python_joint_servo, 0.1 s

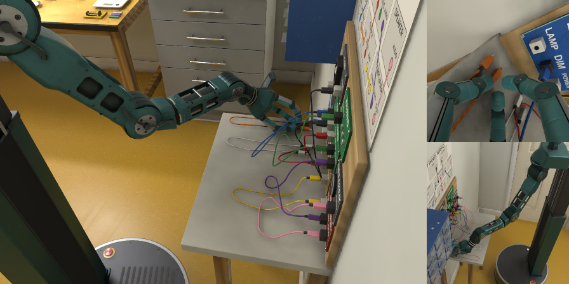R joints -36 24 65 2 -42 88, 619 278 30, 83 -17 -53, 9 -90 42, 13, tips 0 -15 153, 13 7 152, -13 7 153. Torso joints 703. Camera 447 -539 746, -6 72 -69, 100 3 -6
arm.servo_j([-0.622, 0.425, 1.132, 0.042, -0.731, 1.539])
arm.gripper.move(0.013)
arm.move_thumb(0.000, -0.015, 0.153)
arm.move_index(0.013, 0.007, 0.152)
arm.move_middle(-0.013, 0.007, 0.153)
torso.move(0.703)

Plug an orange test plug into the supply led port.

arm.servo_j([-0.602, 0.463, 1.041, 0.070, -0.678, 1.501])
arm.gripper.move(0.021)
arm.move_thumb(0.000, -0.019, 0.153)
arm.move_index(0.016, 0.009, 0.152)
arm.move_middle(-0.016, 0.009, 0.153)
